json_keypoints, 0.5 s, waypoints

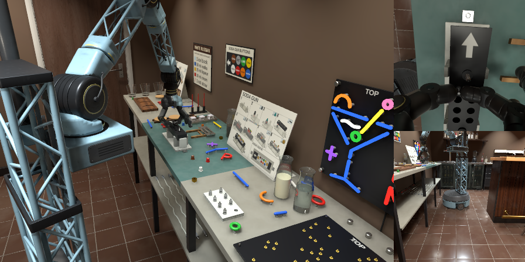R 648 306 992, 0 0 -100, 94 -33 0, 4, tips 0 -16 158, 30 95 176, 0 12 160, -30 95 176. Base. Camera -242 -886 1554, 62 69 -37, 74 -67 0
{"arm": {"points": [647.5, 305.9, 1112.0, 636.5, 310.3, 991.9, 659.6, 302.2, 992.0], "thumb": [0.0, -15.9, 157.6], "index": [30.3, 95.4, 176.0], "middle": [0.0, 11.9, 160.1], "ring": [-30.3, 94.8, 175.8]}, "base": [0.0, 0.0, 0.000]}

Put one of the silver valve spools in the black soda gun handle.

{"arm": {"points": [647.4, 305.8, 1112.1, 635.5, 310.6, 992.0, 660.4, 301.8, 992.1], "thumb": [0.0, -16.9, 157.6], "index": [30.3, 96.0, 176.0], "middle": [0.0, 13.0, 160.2], "ring": [-30.3, 94.9, 175.8]}, "base": [0.1, 0.0, 0.000]}
